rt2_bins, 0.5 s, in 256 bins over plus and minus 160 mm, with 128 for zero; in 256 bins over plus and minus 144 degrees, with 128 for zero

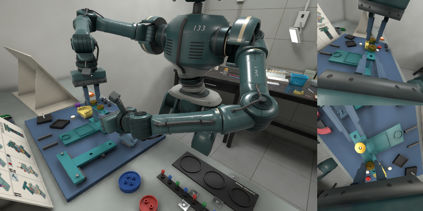R 454 -192 971, 0 0 -100, 94 -34 0, 25. L 465 -104 945, -13 -96 -26, -99 13 0, 22. Base. Camera 759 342 1249, -72 -52 -46, -60 80 3

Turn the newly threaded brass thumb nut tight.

0 128 128 128 128 128 128 171 128 128 128 128 128 128 255 128 128 128
